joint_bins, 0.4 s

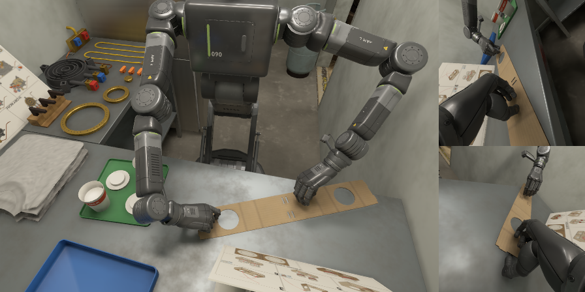R joints 69 -1 -82 15 120 -79 -105, 539 -18 0, -4 11 -99, -34 93 12, 30, tips 16 16 107, 16 78 108, 6 43 74, -10 40 66, -22 39 59. L joints 57 77 -90 106 -76 19 111, 410 309 20, 36 4 -93, -32 94 -9, 15, tips 15 -32 125, 21 -62 125, 4 -62 125, -12 -63 122, -28 -65 109. Torso joints 341. Base. Camera 851 85 763, -64 -10 -76, -15 99 0

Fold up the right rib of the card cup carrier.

130 118 127 117 124 129 128 79 128 128 128 128 128 128 128 128 128 128 128 128 128 128 128 128 128 128 128 127 128 129 64 128 128 128 128 128 128 128 128 128 128 128 128 128 128 128 128 128 128 128
